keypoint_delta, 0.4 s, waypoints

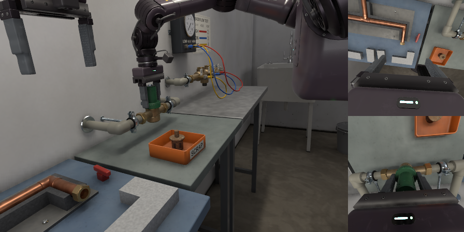R -88 166 741, 0 100 -1, -52 0 -85, 57. L -186 7 379, 0 100 0, 43 0 90, 110. Base. Camera 278, -2 28 96, 100 7 0

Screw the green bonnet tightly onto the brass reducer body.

R499500498524498447479500559 L500500500500501499500501499 B500500500
